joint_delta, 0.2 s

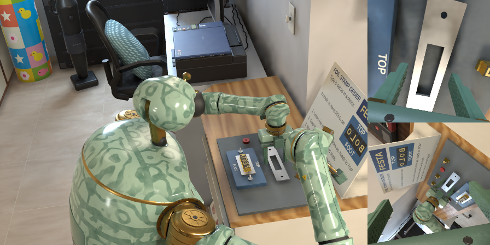R joints 90 49 -31 127 -129 110 -81, 504 -161 322, 53 53 -66, -68 -21 -71, 110. L joints 90 35 -73 87 -144 119 85, 592 196 40, -1 -1 -100, 97 -25 0, 59. Torso joints 176. Camera -98 -987 1096, 25 80 -54, 93 -36 -10

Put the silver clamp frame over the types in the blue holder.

L493499500499498494503500
